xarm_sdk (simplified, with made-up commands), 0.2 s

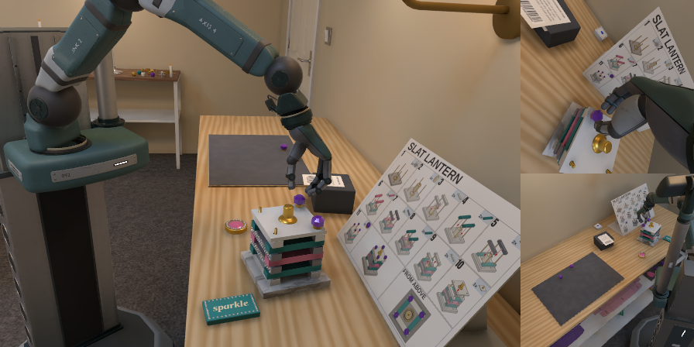R 562 325 180, -4 -32 -95, 58 76 -28, 25, tips 16 28 124, 21 67 125, 4 68 125. Base. Camera 1082 -292 545, -67 63 -39, 67 74 5
arm.set_servo_cartesian([562.0, 325.1, 179.7, -163.7, 9.0, 145.3])
arm.set_gripper_position(219)
arm.move_thumb(15.6, 28.2, 123.6)
arm.move_index(20.9, 67.5, 124.8)
arm.move_middle(4.1, 68.3, 125.0)
base.move(0.0, 0.0, 0.0)

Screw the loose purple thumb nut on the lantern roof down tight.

arm.set_servo_cartesian([561.2, 327.9, 180.0, -153.9, 9.3, 164.2])
arm.set_gripper_position(139)
arm.move_thumb(15.7, 35.2, 122.3)
arm.move_index(21.1, 61.6, 123.9)
arm.move_middle(4.1, 64.4, 124.1)
